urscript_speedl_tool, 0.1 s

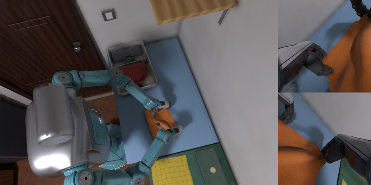R 169 1197 181, 4 100 2, 92 -4 38, 2, tips 13 35 125, 20 51 125, 5 52 126. L 91 1223 351, -3 100 -1, -95 -4 -32, 52, tips 15 -14 124, 21 -81 125, 4 -80 125. Base. Camera 2044, -7 93 37, 100 7 0

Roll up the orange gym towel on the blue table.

speedl(in_tool([0.000, 0.000, 0.000, 0.00, 0.00, 0.00]), a=5) # right
rq_move(255) # right
set_thumb([0.000, 0.000, 0.000]) # right
set_index([0.000, 0.000, 0.000]) # right
set_middle([0.000, 0.000, 0.000]) # right
speedl(in_tool([0.000, -0.001, 0.014, 0.00, 0.00, 0.00]), a=5) # left
rq_move(118) # left
set_thumb([0.000, 0.000, 0.000]) # left
set_index([0.000, 0.000, 0.000]) # left
set_middle([0.000, 0.000, 0.000]) # left
set_base([0.000, 0.000, 0.00])
